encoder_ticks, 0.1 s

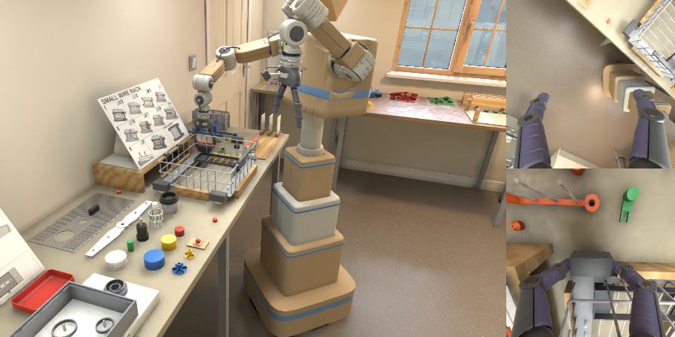R joints 79 17 -109 61 -65 0 -4, 451 -230 52, 0 0 -100, -76 65 0, 54, tips 0 -35 145, 0 36 146. L joints 130 -13 103 94 84 38 -79, 370 422 397, 0 0 -100, 0 -100 0, 126, tips 0 75 146, 0 -74 147. Torso joints 646. Base. Camera 880 1358 725, -36 -83 -43, -92 38 3
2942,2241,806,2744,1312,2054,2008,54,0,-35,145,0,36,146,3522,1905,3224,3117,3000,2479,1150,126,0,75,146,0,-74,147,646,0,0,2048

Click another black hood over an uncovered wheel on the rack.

2930,2232,800,2722,1323,2056,1998,39,0,-4,136,0,-9,129,3522,1906,3226,3114,3000,2480,1153,126,0,75,146,0,-74,147,646,0,0,2048
